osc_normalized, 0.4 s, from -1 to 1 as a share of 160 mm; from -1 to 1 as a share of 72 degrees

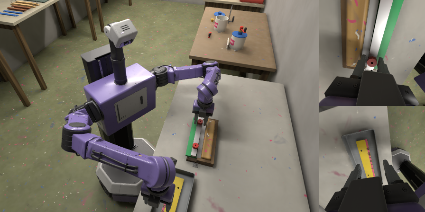R 610 -240 135, 0 0 -100, -87 -50 0, 64. L 424 206 54, 0 0 -100, -83 -56 0, 36. Base. Camera 822 -431 871, -53 48 -70, 66 75 1

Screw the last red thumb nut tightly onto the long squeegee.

[0.000, 0.000, 0.000, 0.000, 0.000, 0.000, -0.37, -0.006, -0.001, -0.001, -0.001, 0.000, 0.099, 0.22, 0.000, 0.000, 0.000]
